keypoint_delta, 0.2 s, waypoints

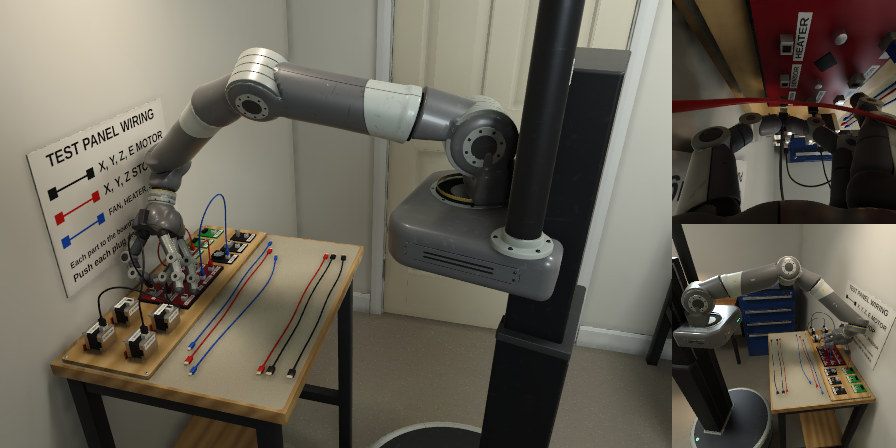R -419 643 991, -11 81 -58, 96 -7 -28, 4, tips 0 -16 159, 30 95 176, 0 12 161, -30 94 176. Base. Camera 694, 0 45 89, 100 1 0

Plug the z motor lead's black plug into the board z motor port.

R500505499504500499495501501t500513491i500499500m500480487r500499500 B500500500
